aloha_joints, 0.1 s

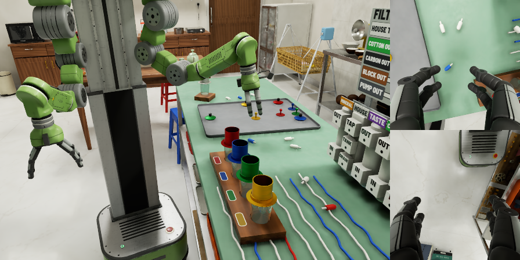R joints 18 -36 59 93 68 -158 -39, 358 -287 94, 0 0 -100, 0 100 0, 126, tips 18 -74 147, 18 74 147, -18 74 147, -18 -74 147. L joints 38 -27 77 70 121 141 -125, 388 461 165, 11 17 -98, 86 -50 1, 56, tips 19 36 147, 18 -36 147, -18 -36 147, -18 35 146. Torso joints 733. Base. Camera 1279 -163 579, -84 34 -42, 39 92 -4
[0.669, -0.474, 1.348, 1.224, 2.119, 2.462, -2.178, 0.44, 0.019, 0.036, 0.147, 0.018, -0.036, 0.147, -0.018, -0.036, 0.147, -0.018, 0.035, 0.146, 0.312, -0.623, 1.030, 1.623, 1.194, -2.751, -0.689, 1.00, 0.018, -0.074, 0.147, 0.018, 0.074, 0.147, -0.018, 0.074, 0.147, -0.018, -0.074, 0.147, 0.733, 0.000, 0.000, 0.000]

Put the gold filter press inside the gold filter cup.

[0.777, -0.487, 1.252, 1.324, 2.166, 2.343, -2.084, 0.44, 0.019, 0.036, 0.147, 0.018, -0.036, 0.147, -0.018, -0.036, 0.147, -0.018, 0.036, 0.146, 0.312, -0.622, 1.029, 1.623, 1.194, -2.751, -0.689, 1.00, 0.018, -0.074, 0.147, 0.018, 0.074, 0.147, -0.018, 0.074, 0.147, -0.018, -0.074, 0.147, 0.733, 0.000, 0.000, 0.000]
